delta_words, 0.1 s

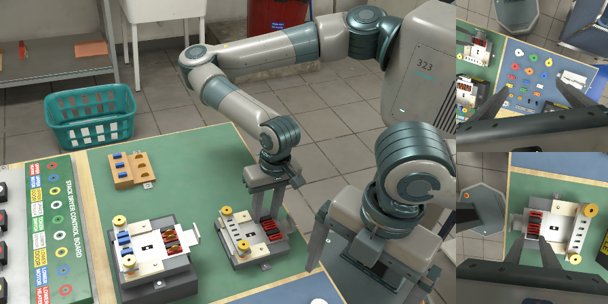R 137 808 685, 0 100 0, -93 0 -36, 39. L 214 551 327, 0 100 0, 74 0 -67, 128. Base. Camera 845, 4 66 75, 100 -5 0

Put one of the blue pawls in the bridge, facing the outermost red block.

R left 3 up 24 away 1 tipaway 0 L right 0 B500500500
